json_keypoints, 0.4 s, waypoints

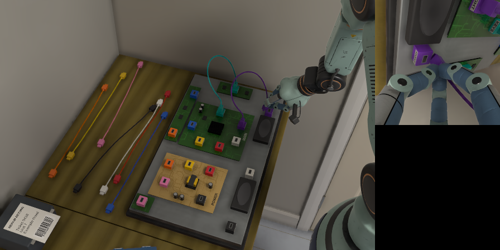R 287 -381 905, 54 -18 -82, 79 -23 57, 0, tips 0 -4 148, 6 5 148, -4 6 149. Base. Camera 223 588 1907, 21 -61 -76, -95 -33 0
{"arm": {"points": [221.9, -359.8, 1003.3, 279.1, -378.8, 899.0, 294.9, -383.3, 910.5], "thumb": [0.0, -4.1, 148.4], "index": [6.3, 4.5, 148.2], "middle": [-4.5, 5.6, 149.5]}, "base": [0.0, 0.0, 0.000]}

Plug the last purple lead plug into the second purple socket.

{"arm": {"points": [221.6, -352.8, 1003.4, 273.7, -370.2, 895.4, 299.8, -377.7, 914.2], "thumb": [0.0, 10.4, 140.4], "index": [-9.7, -5.5, 137.6], "middle": [13.5, -7.9, 137.0]}, "base": [0.1, -0.2, 0.000]}
